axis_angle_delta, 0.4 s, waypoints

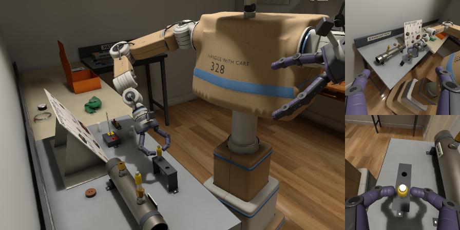R 340 -136 110, 12 71 -69, 99 -17 0, 26, tips 0 -21 130, 0 21 131. L 348 272 455, 21 -80 -56, -81 -46 36, 126, tips 0 75 146, 0 -74 147. Base. Camera 858 495 660, -61 -65 -44, -71 70 -6

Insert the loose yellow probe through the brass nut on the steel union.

right position: 0.0 0.0 -0.3; rotation: -0.09 -0.77 -0.64 0.2; gripper: 2.0; thumb: 0.0 0.5 0.0; index: 0.0 -0.5 0.0
left position: -0.1 0.0 0.0; rotation: 0.19 -0.98 -0.07 0.1
base: 0.0 0.0 0.0
